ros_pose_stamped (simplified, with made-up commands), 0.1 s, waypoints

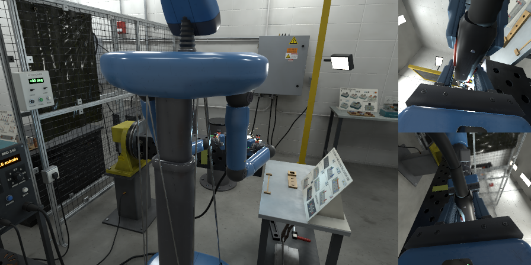R 476 -154 250, 40 91 -7, 0 8 100, 39. L 550 -157 249, 41 -91 8, 0 -9 -100, 46. Base. Camera -937 -372 791, 90 29 -31, 31 -95 1
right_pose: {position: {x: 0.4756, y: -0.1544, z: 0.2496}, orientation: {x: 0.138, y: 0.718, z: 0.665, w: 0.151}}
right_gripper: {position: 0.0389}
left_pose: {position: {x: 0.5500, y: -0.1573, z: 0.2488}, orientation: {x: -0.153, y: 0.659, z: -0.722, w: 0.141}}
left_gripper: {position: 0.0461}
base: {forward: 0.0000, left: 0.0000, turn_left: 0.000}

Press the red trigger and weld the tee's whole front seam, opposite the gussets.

right_pose: {position: {x: 0.4747, y: -0.1557, z: 0.2523}, orientation: {x: 0.137, y: 0.713, z: 0.671, w: 0.151}}
right_gripper: {position: 0.0290}
left_pose: {position: {x: 0.5489, y: -0.1595, z: 0.2487}, orientation: {x: -0.152, y: 0.659, z: -0.722, w: 0.144}}
left_gripper: {position: 0.0374}
base: {forward: -0.0004, left: -0.0001, turn_left: 0.000}
